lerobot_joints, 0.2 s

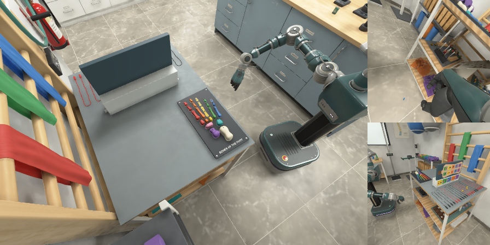R joints 66 95 -89 95 128 -46 -69, 404 -442 601, 0 0 -100, 68 74 0, 19, tips 15 24 124, 15 71 126, 6 43 74, -10 40 66, -22 39 59. Torso joints 420. Base. Camera 1022 330 1692, -11 -47 -88, -96 27 -2
{"j1.pos": 65.8, "j2.pos": 95.5, "j3.pos": -89.3, "j4.pos": 95.4, "j5.pos": 127.8, "j6.pos": -46.1, "j7.pos": -69.5, "grip.pos": 19, "thumb_x.pos": 14.5, "thumb_y.pos": 23.7, "thumb_z.pos": 124.1, "index_x.pos": 15.5, "index_y.pos": 71.0, "index_z.pos": 125.6, "middle_x.pos": 6.1, "middle_y.pos": 43.5, "middle_z.pos": 74.2, "ring_x.pos": -9.7, "ring_y.pos": 40.1, "ring_z.pos": 65.8, "little_x.pos": -21.5, "little_y.pos": 39.3, "little_z.pos": 59.3, "t1.pos": 420.2, "forward.pos": 0.0, "left.pos": 0.0, "turn_left.pos": 0.0}

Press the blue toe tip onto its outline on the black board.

{"j1.pos": 65.8, "j2.pos": 95.8, "j3.pos": -88.3, "j4.pos": 95.7, "j5.pos": 127.5, "j6.pos": -46.7, "j7.pos": -68.8, "grip.pos": 20, "thumb_x.pos": 14.4, "thumb_y.pos": 23.0, "thumb_z.pos": 124.1, "index_x.pos": 15.3, "index_y.pos": 71.1, "index_z.pos": 125.6, "middle_x.pos": 6.1, "middle_y.pos": 43.5, "middle_z.pos": 74.0, "ring_x.pos": -9.7, "ring_y.pos": 40.1, "ring_z.pos": 65.9, "little_x.pos": -21.3, "little_y.pos": 39.5, "little_z.pos": 59.6, "t1.pos": 395.0, "forward.pos": 0.2, "left.pos": 0.0, "turn_left.pos": 0.0}
